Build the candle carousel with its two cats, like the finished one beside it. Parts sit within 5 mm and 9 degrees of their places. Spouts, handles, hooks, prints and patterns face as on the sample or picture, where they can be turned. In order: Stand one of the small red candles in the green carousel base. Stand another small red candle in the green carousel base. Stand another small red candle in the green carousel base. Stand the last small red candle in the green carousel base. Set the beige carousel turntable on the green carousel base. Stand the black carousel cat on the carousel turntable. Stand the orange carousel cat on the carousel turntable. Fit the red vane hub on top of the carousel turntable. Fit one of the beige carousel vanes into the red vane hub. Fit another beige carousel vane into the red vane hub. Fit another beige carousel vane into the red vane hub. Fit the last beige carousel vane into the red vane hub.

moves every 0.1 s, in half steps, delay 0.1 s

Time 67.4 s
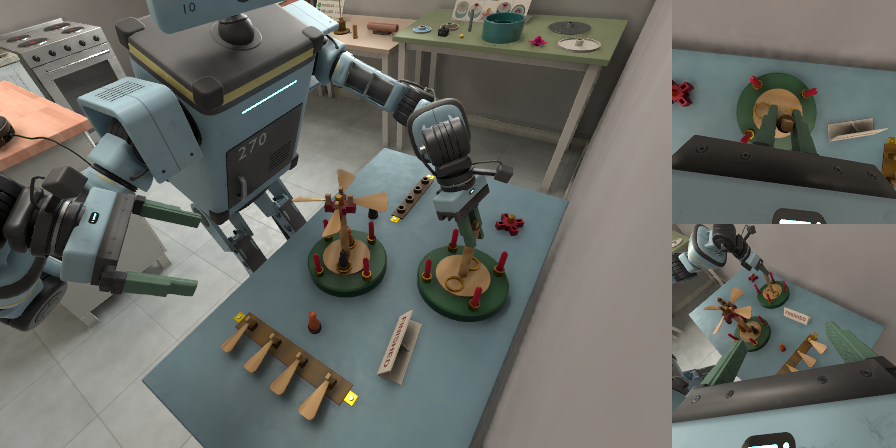C544 R445583327578559520524501403110e356609334 L557639371531590469429500429019e540610462

hold
hold
hold
hold
hold
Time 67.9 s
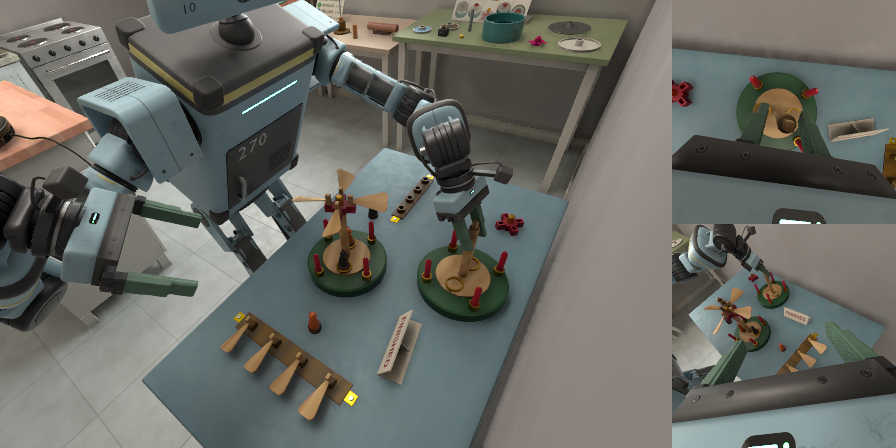C544 R445583327578559520524501403110e356609334 L557639371531590469429500429042e540610462

hold
L496480503500500500494
L495460504
L494436508
L488424514500502500500
L475432530500512500500
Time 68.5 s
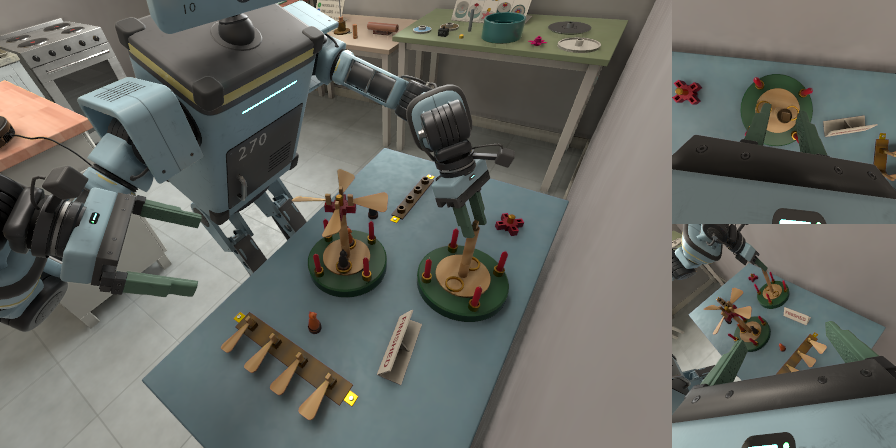C544 R445583327578559520524501403110e356609334 L556629373531590469429499429036e542606462

L465452549500524500500
L460478563500532500500
L457496565502536501500
L457510565502538501500
L457514565500538500500
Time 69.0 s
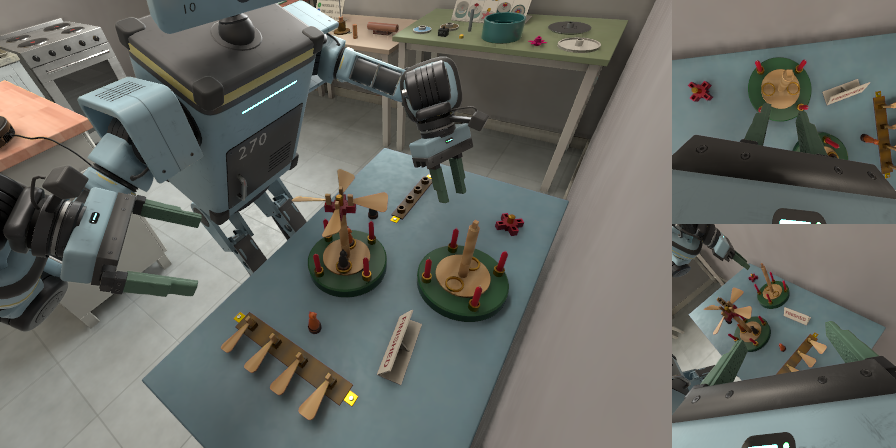C544 R445583327578559520524501403110e356609334 L546620387522590462413500450036e547605473

L457520565500538500500
L457522565500538500500
L457526565502538501500
L458530564502538501500
L459534562500538500500
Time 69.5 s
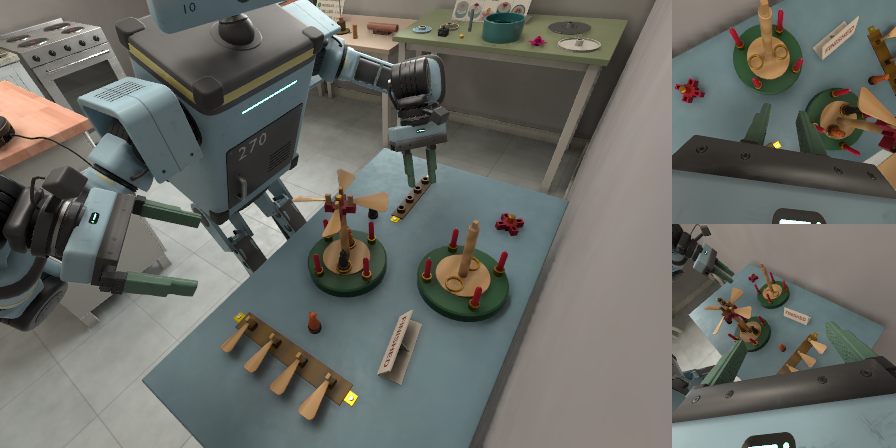C544 R445583327578559520524501403110e356609334 L534626405507590457401500484036e549611492

L460536560499538502500
L461538558499538502500
L461540558500538500500
L461542558502538501500
L463544558502538501500
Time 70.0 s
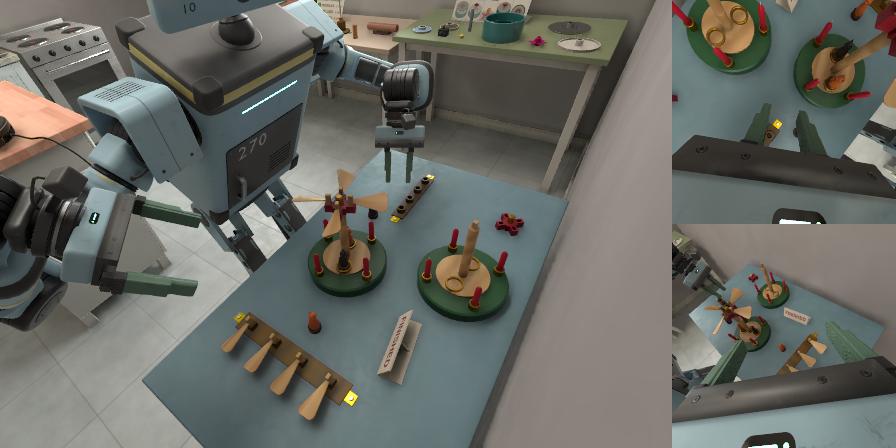C544 R445583327578559520524501403110e356609334 L524635420493590456401500516036e547616512

L464548556500538500500
L462552555499536502500
L464556551499534502500
L467558541500532500500
L475550523500522500500
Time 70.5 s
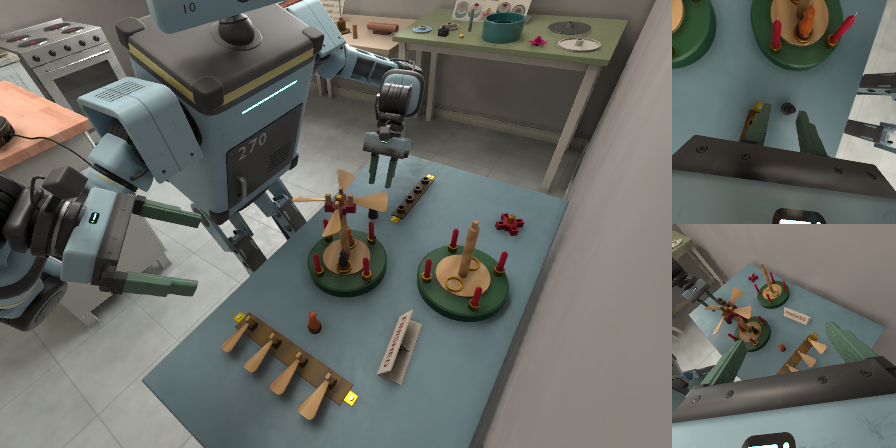C544 R445583327578559520524501403110e356609334 L513650437476589462415499552036e542617530

L486538506
L496522500502502501500
L498508499
hold
hold
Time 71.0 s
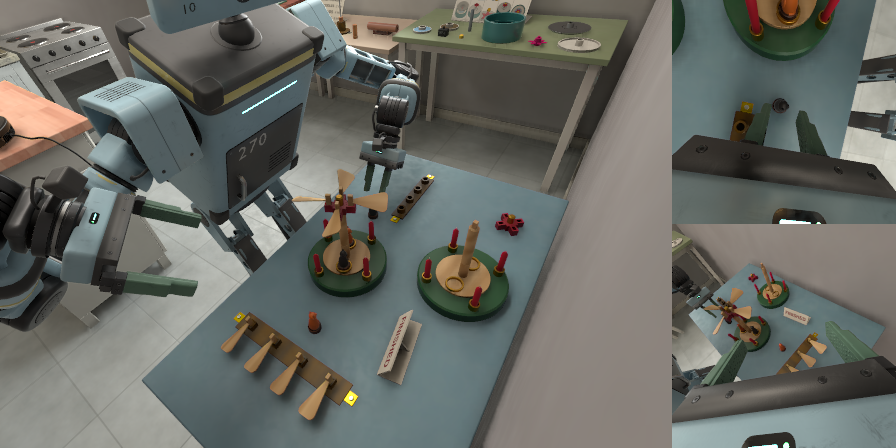C544 R445583327578559520524501403110e356609334 L510657439473589464419499558036e539620533

L498512495
L496526491500502500500
L494534490
L492534489
L493528492
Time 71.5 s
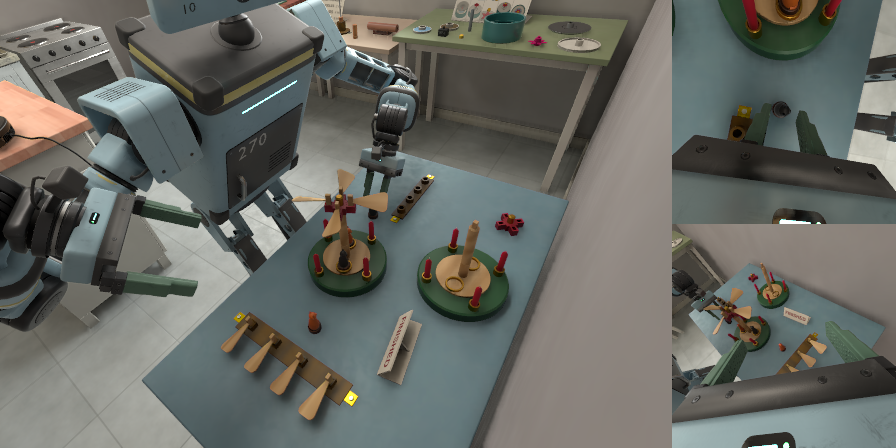C544 R445583327578559520524501403110e356609334 L508663437473589464419499559036e538622532

L497520494
L497510496
hold
hold
L500500500500500500464
hold
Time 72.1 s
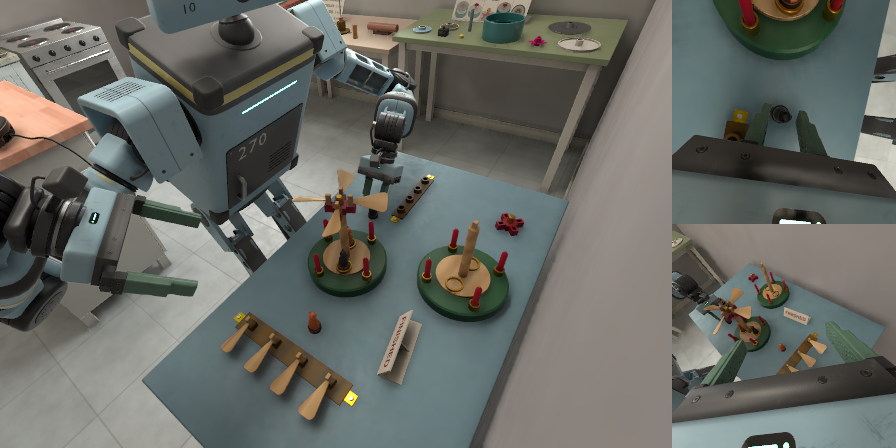C544 R445583327578559520524501403110e356609334 L508667436473589464419499559036e537625530

hold
hold
L499502502500500500500
hold
hold
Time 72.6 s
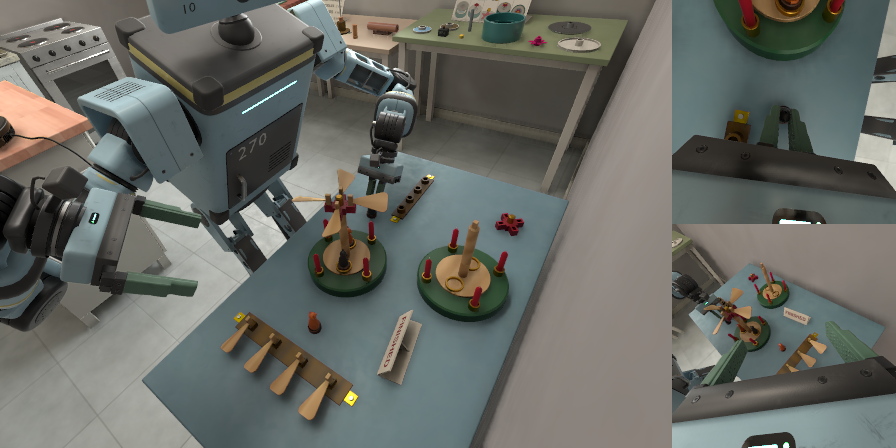C544 R445583327578559520524501403110e356609334 L508666435473589464419499559013e537625530

hold
L499484502
L502462501
L509436491
L517420480500502500500
L532416465500504500500
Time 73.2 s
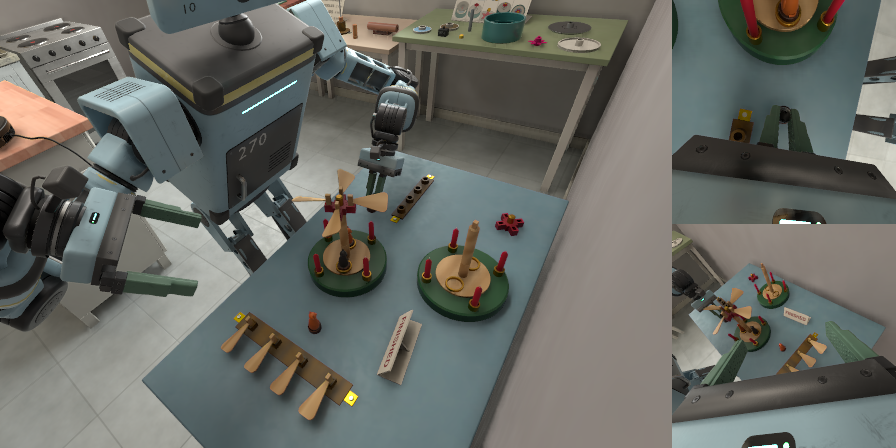C544 R445583327578559520524501403110e356609334 L509658435473589464419499559013e539622529

L546422450500504500500
L553428442500504500500
L557430439500504500500
L559432438
L559436438500504500500
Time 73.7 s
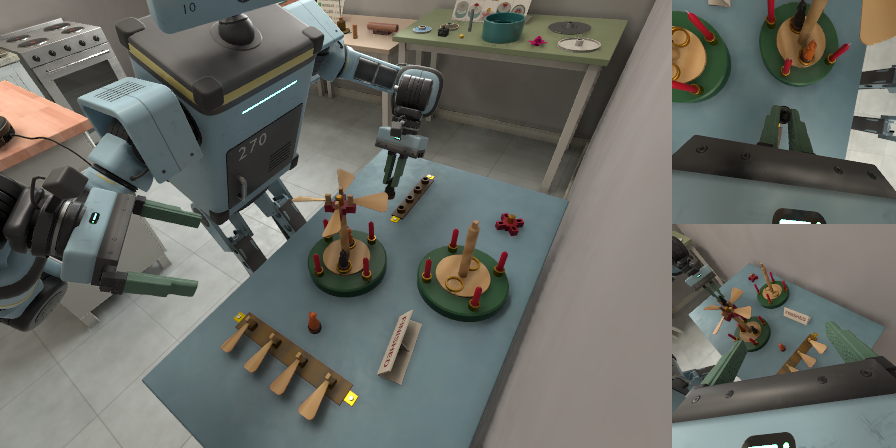C544 R445583327578559520524501403110e356609334 L521637422472589465421499562013e547616511

L561444435
L566456430498504499500
L568480425498504499500
L571504424498504499500
L568534430499504497500
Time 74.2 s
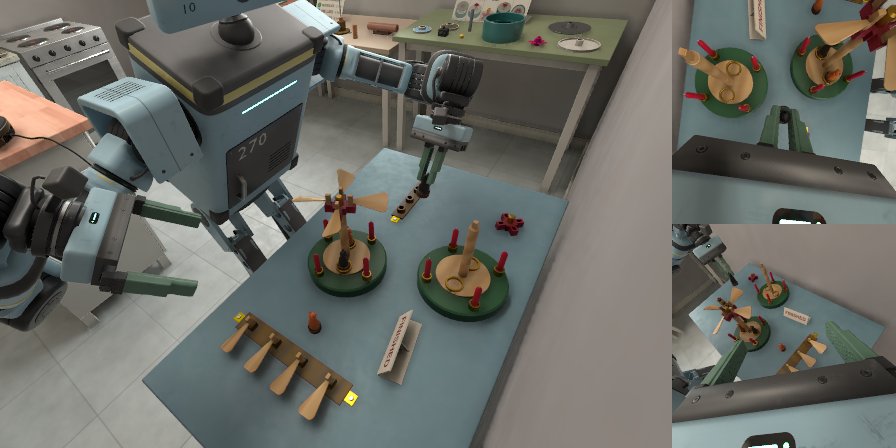C544 R445583327578559520524501403110e356609334 L537624405470589466424499564013e551607491

L564556434499504497500
L557572437
L555578443498502499500
L547582453
L536580462499502497500
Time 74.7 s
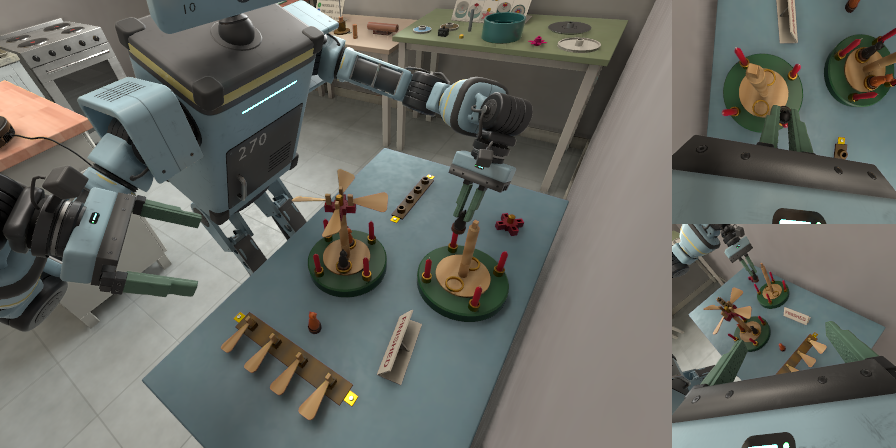C544 R445583327578559520524501403110e356609334 L555639385468589467426499568013e547606474

L523564478
L512546490501500498500
L504526497
L500512500
hold
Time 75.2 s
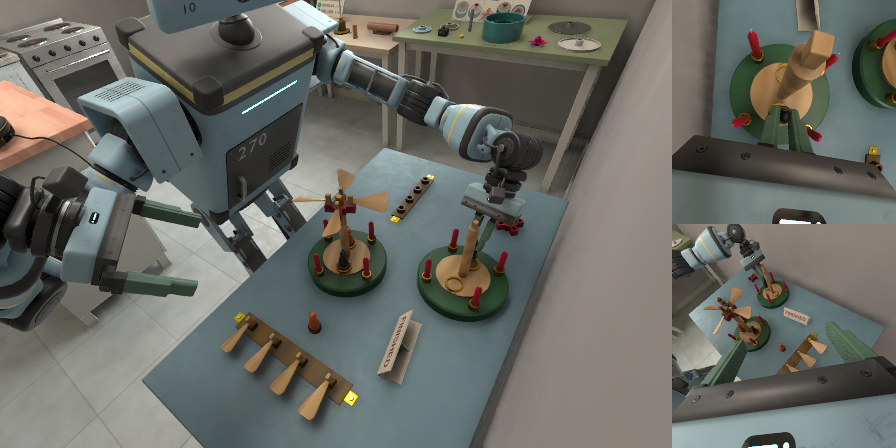C544 R445583327578559520524501403110e356609334 L560653379469589468427499569013e543608466

hold
hold
L502510501
L503518499
L503520499
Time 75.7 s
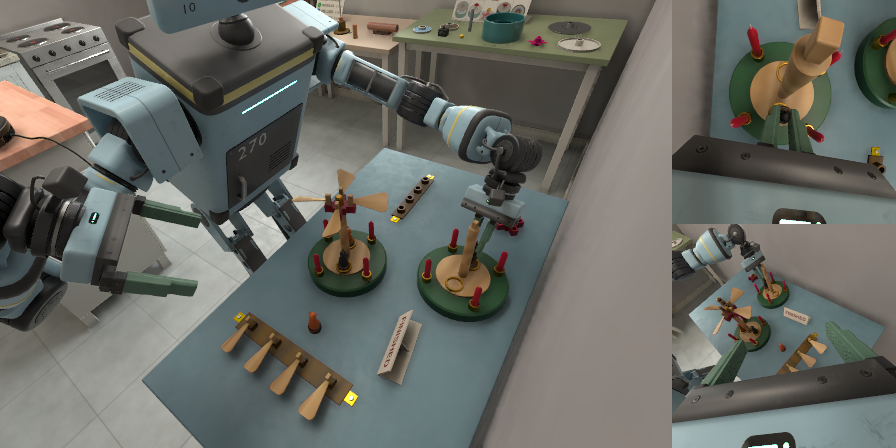C544 R445583327578559520524501403110e356609334 L561655379469589468427499568013e543608466

L500516500499500497500
L500514500
L500514500
hold
hold
L500506500
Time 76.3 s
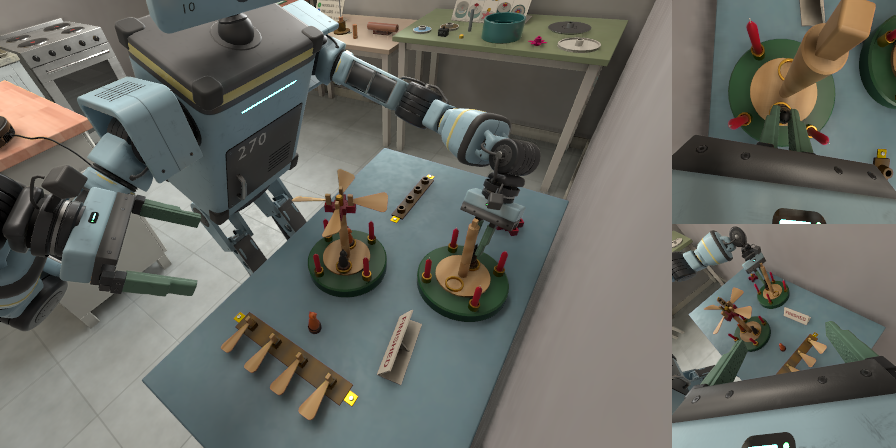C544 R445583327578559520524501403110e356609334 L561657379469589467427500568013e542609466

L499498497
L500496496
L499498493
L500504496
L501508498
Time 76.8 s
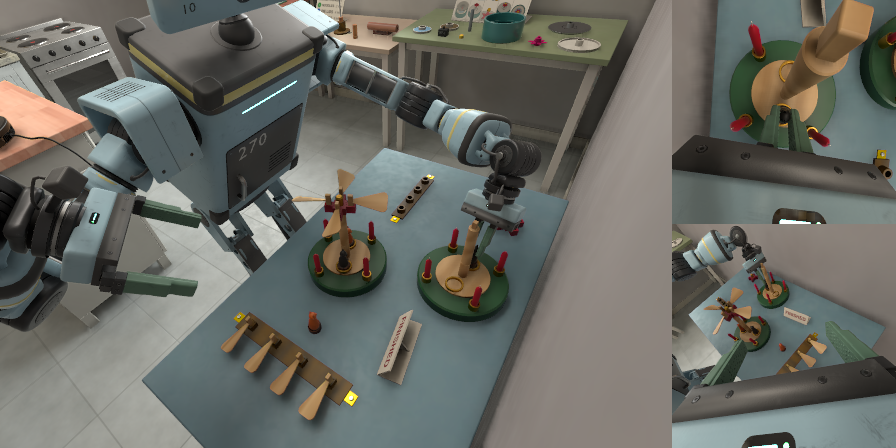C544 R445583327578559520524501403110e356609334 L561656378470590468427500568013e542609465

L500510500
L498512499
hold
hold
L498508499502498501518
L498504499
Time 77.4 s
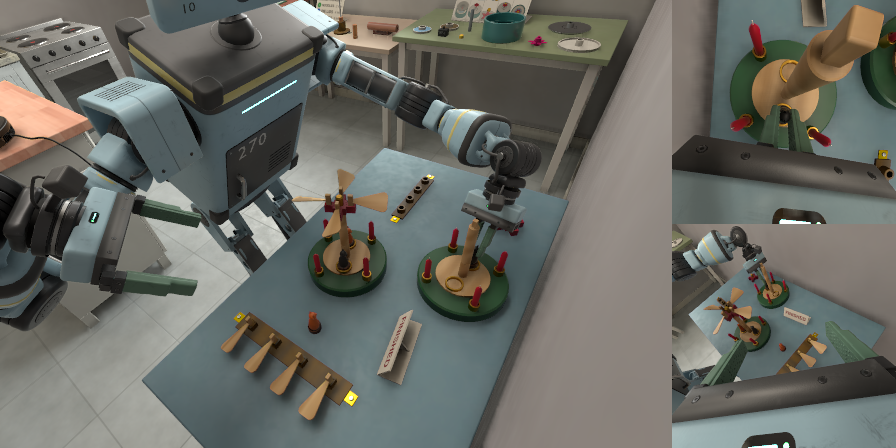C544 R445583327578559520524501403110e356609334 L561657378470589467427500568013e542608464

L497502501500500500500
L499496502
L502498505
L499498506
L500500504
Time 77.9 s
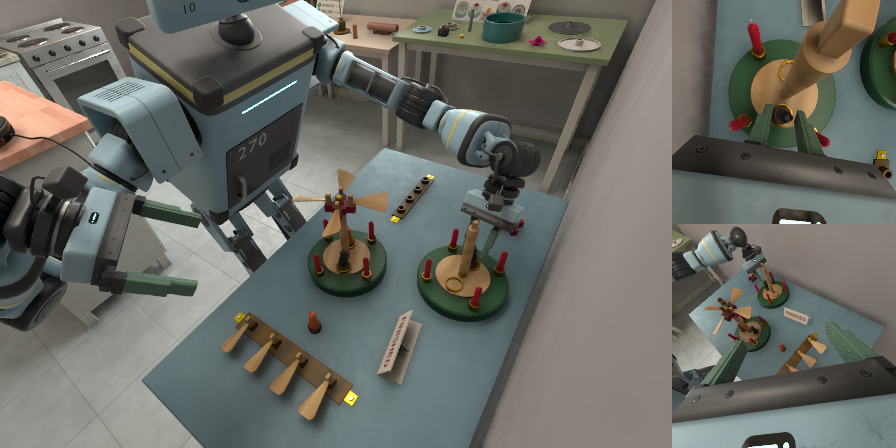C544 R445583327578559520524501403110e356609334 L561657379470589467427500568031e542609465

hold
hold
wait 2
R502502501
R504506500501502503500
R508508502504502505500e506500497
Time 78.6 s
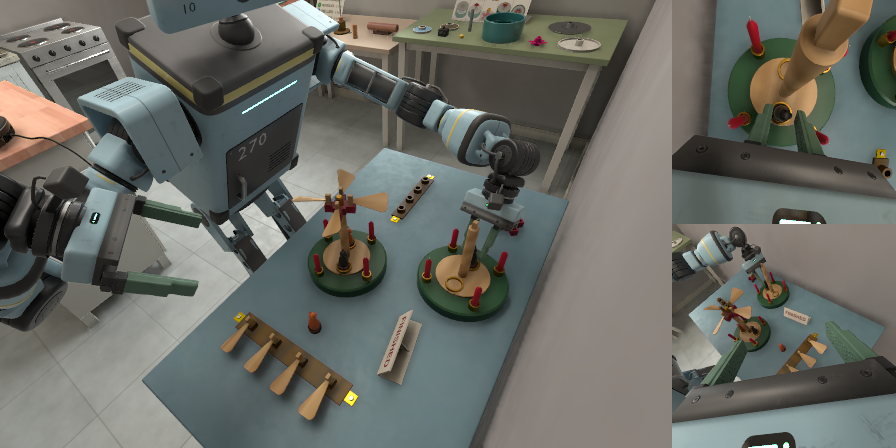C544 R446583327578559520524501403110e356609334 L561657379470589467427500568031e542609466

R510512503506504505500e509502496
R514514503505506507500e510502494
R516518504507506508500e510500494
R518520505509506509500e513498493
R521524507508508511500e515500492
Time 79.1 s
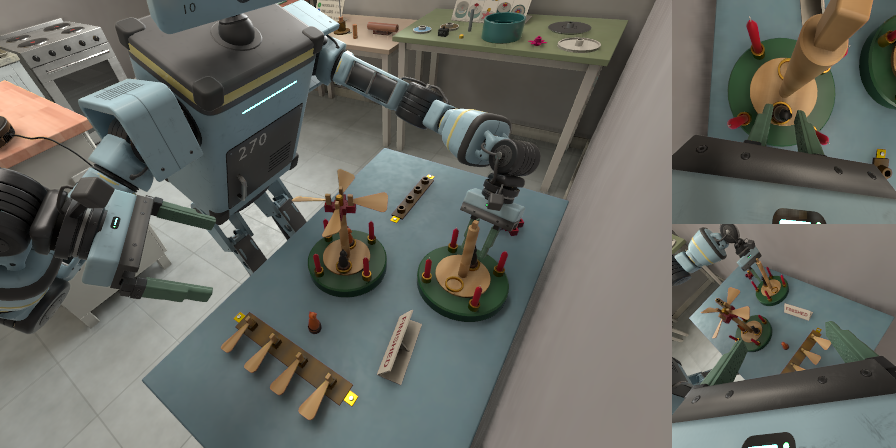C544 R449587328575563520519509402110e358609332 L561657379470589467427500568031e542609466

R523526508509510514500e516498490
R522528509509510514500e516498490
R524530510509512514500e519498490
R526532511510514516500e520496488
R526532511509514518500e520494488
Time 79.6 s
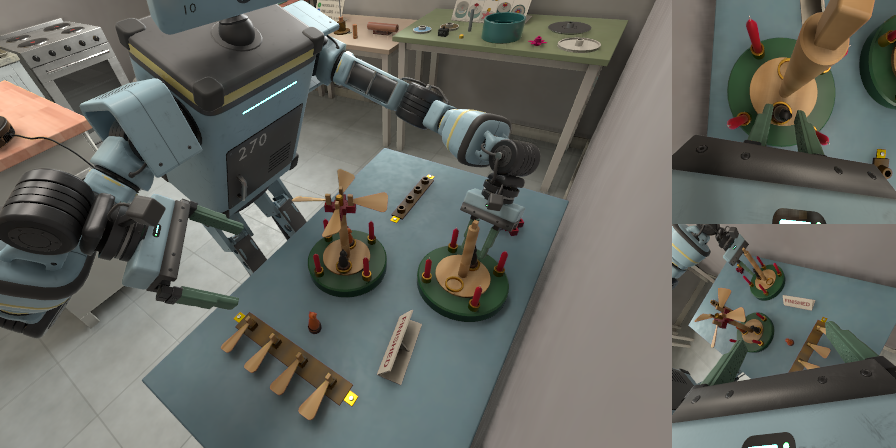C544 R456595330568571519507519402110e363609330 L561657379470589467427500568031e543609466

R525534513509516518500e522494489
R527536514507518517500e522494489
R525538513507518517500e522494489
R522536514505518516500
R522538514504520518500
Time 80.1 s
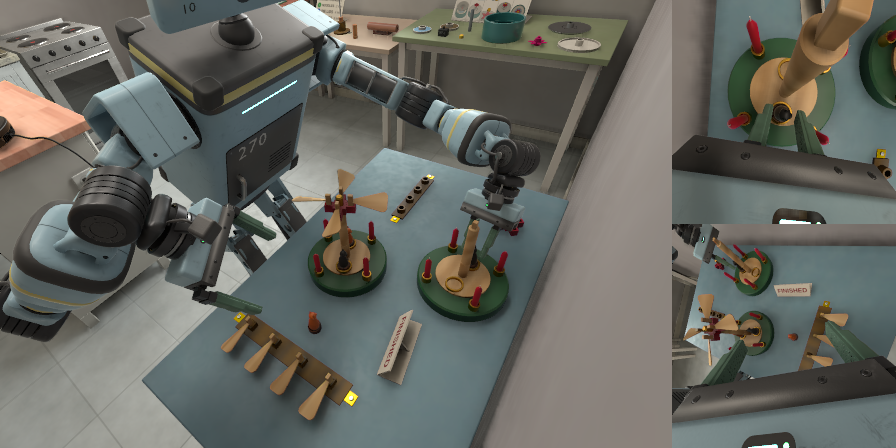C544 R463604334558580514488526404110e369607326 L561657379470589467427500568031e542609466

R520538513502522517500e524488488
R516538513501522516500e519486490
R512536511501524516500e519484490
R512536511499524515500e522482489
R510536507497524514500e519482490
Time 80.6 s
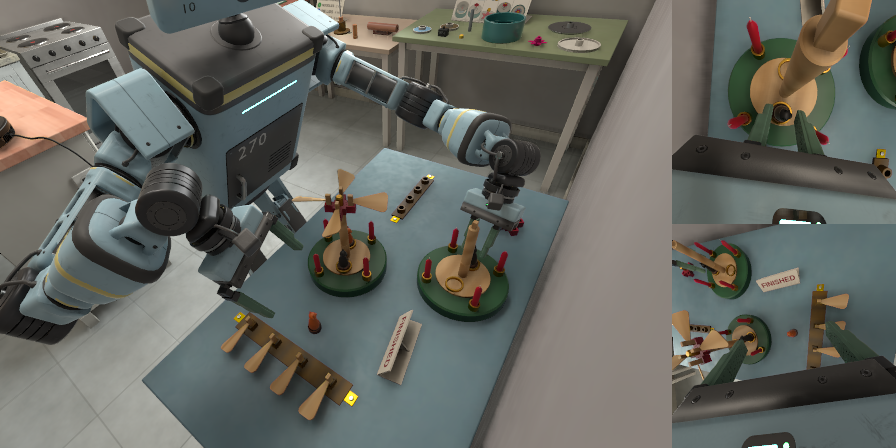C544 R468615337546589504464523410110e375604323 L561657379470589467427500568031e542609466

R508534506496524512500e518482491
R504532505494524511500e516482490
R501530503493524510500e516482490
R499528502494524508500e517480493
R497526501493524505500e512480495
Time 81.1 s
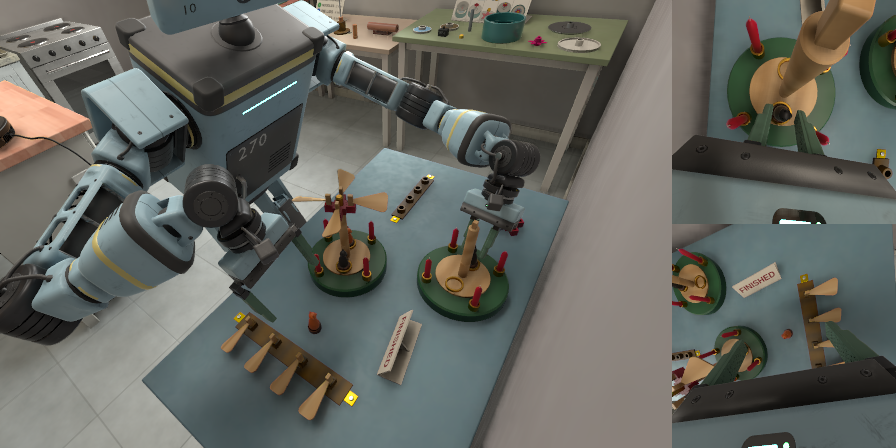C544 R469623339536593492444515419110e380599321 L561657379469589467427500568031e543609466

R496526498493524505500e512482495
R495526497493524505500e510484494
R496522495491522504500e514482494
R494520495490520502500e509482496
R492518494491518500500e502484496
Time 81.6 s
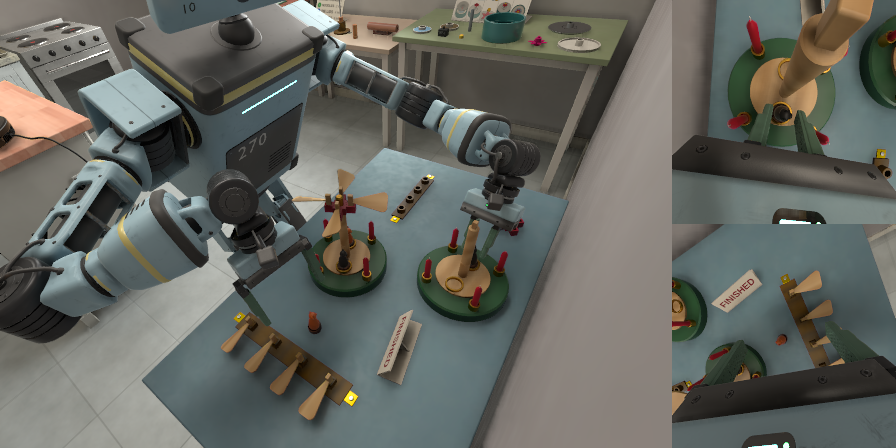C544 R468630338528593477426506433110e384594319 L561657379470589467427500568031e542609466

R490514493493518501500e506484497
R490514493493516501500e506486497
R491512495494514499500e505484498
R492510494494512499500e503488499
R492508494494512499500e501492498
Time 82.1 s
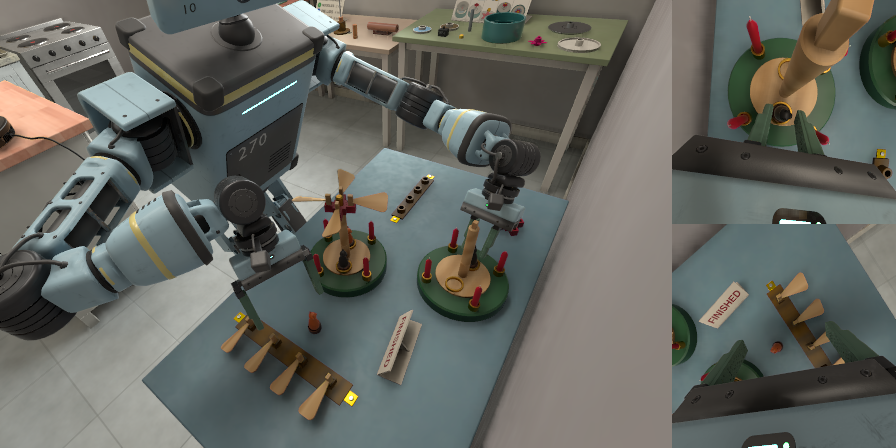C544 R465635336523591466415501447110e385589318 L561657379470589467427500568031e543609466

R494508495496510498500e504490500
R495506497496508498500e503492499
R496504495496506498500
R496502498498504499500
R496502498
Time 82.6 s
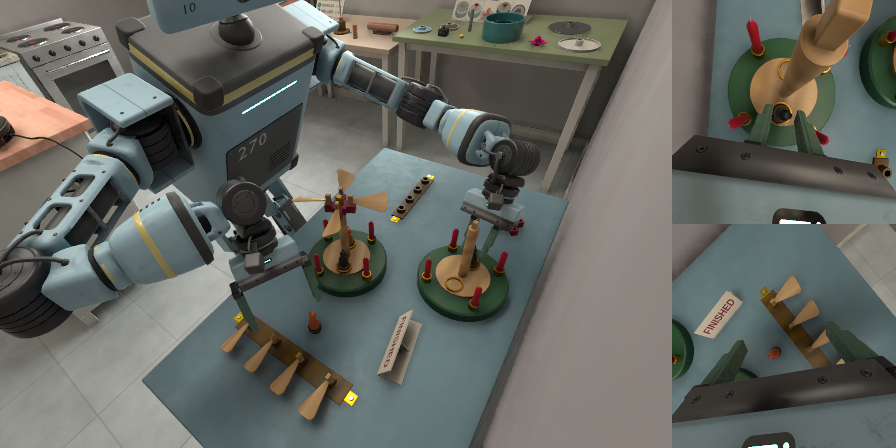C544 R464636335521589460411500454110e385587318 L561657379470589467427500568031e542609466

R498500499499502502500
R500500500
R502500501500500500500
hold
R498500499500500500460
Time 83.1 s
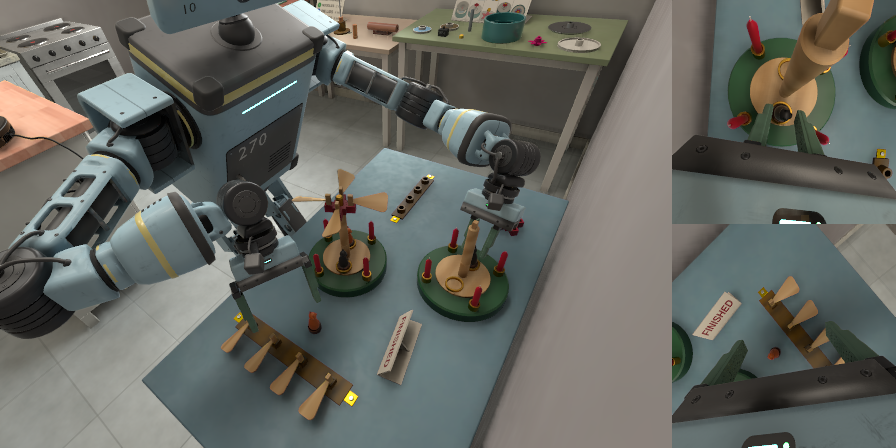C544 R464636335520589460411500455110e386588318 L561657379470589467427500568031e542609466

R502504510500500500460e505498498 L501490503
R506508528498500499460e524500497 L505474507
R513522549498500499460 L511456517500498500500
R516544565500500500463 L515442532500494500500
R518560566 L512440551500484500500
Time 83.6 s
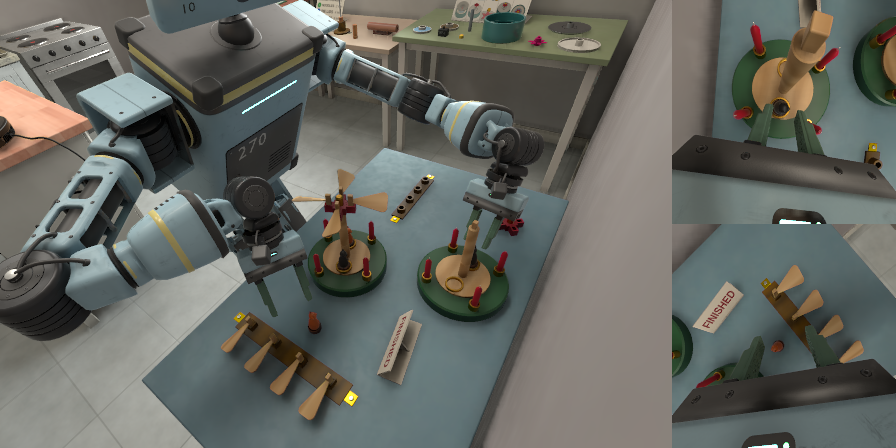C544 R465640342521589459411500455051e391589317 L562650382470590467426500567031e544607468

R518570557 L505454573502474501500
R513564536 L500470586502468501500
R510546512 L498478587500466500500e512520603
R505528498 L497482584500466500500e505518599
R502512496 L497482584502466501500
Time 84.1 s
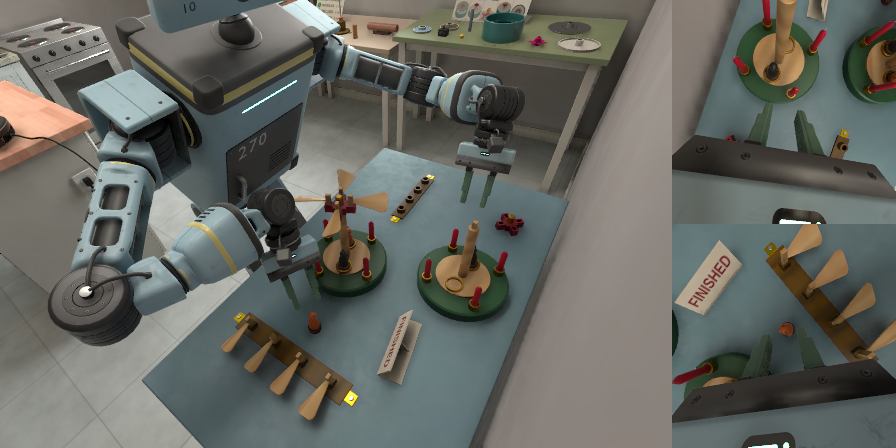C544 R469656352521589459411500455036e404600319 L563639403481590461411500545031e550609492

R499504497 L498482587502466501500
L498482587502466501500
L498486587502466501500
L496490586502466501500
L496494586502466501500
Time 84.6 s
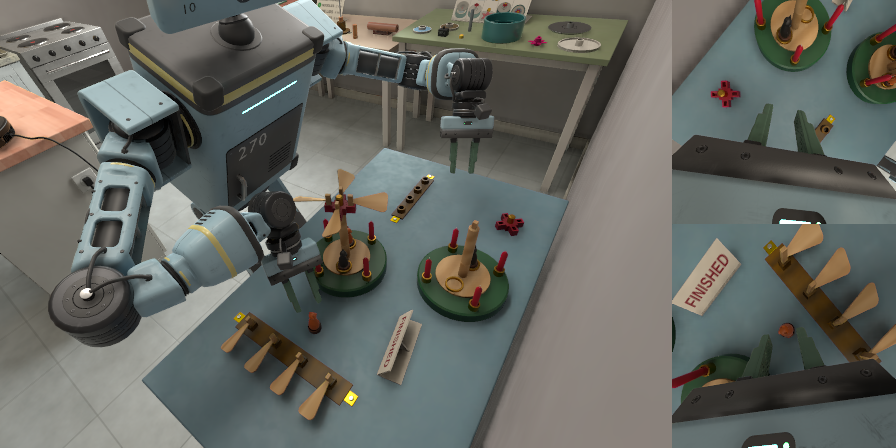C544 R469657352521589459411500455036e403601320 L563635424493590458401500516031e549609519

L498496587502466501500
L498498582502468501500
L497500575502470501500
L498500560502476501500
L498500542502484501500
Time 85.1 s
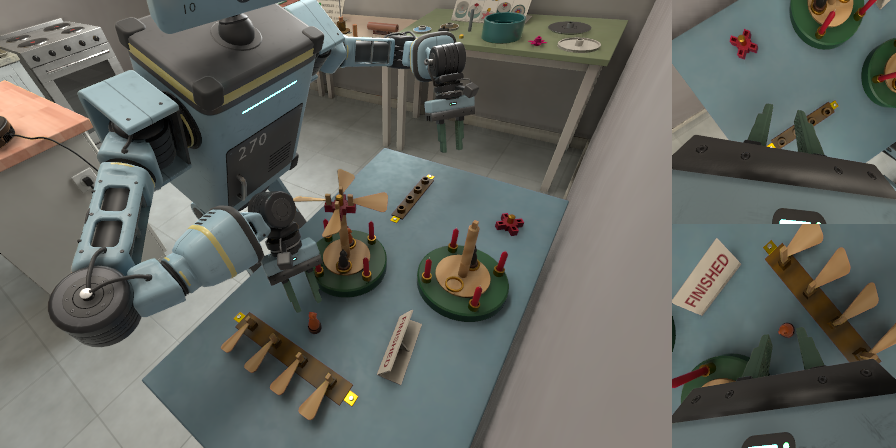C544 R469657352521589460411500455036e403601320 L562634449508591459402500483031e542601543

L500500522502492501500
L503500508
L502500501500500500500
hold
hold
R501506498
